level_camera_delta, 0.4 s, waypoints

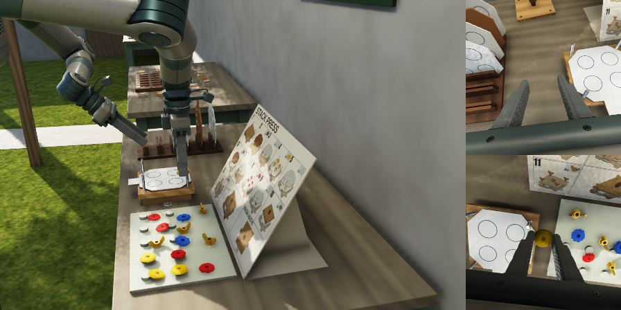R -151 486 1113, 0 100 0, 21 0 -98, 32. L -301 469 1324, 71 69 15, 20 0 -98, 52. Base. Camera 596, -1 37 93, 100 2 0

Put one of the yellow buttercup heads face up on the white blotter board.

R457496609500500500498 L528445626490499549500 B500500500
